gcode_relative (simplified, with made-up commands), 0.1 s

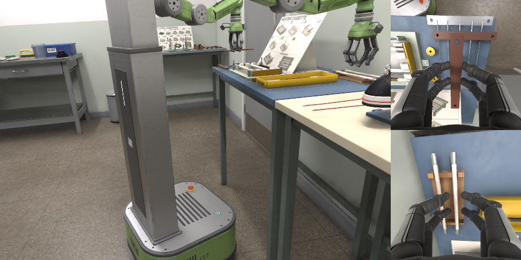R 648 -388 894, 7 -2 -100, -92 37 -7, 19, tips 18 -18 146, 18 17 146, -18 18 146, -18 -18 146. L 595 300 926, 1 0 -100, 36 93 0, 16, tips 18 16 146, 18 -16 146, -18 -16 146, -18 16 146. Base. Camera -446 -997 1055, 46 81 -35, 86 -51 -6

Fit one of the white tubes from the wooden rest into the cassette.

T1 G91 G1 X0.1 Y-0.5 Z0.0 A0.0 B0.1 C0.2 S18.8
T2 G91 G1 X0.0 Y0.0 Z0.0 A0.0 B0.0 C0.0 S1.4
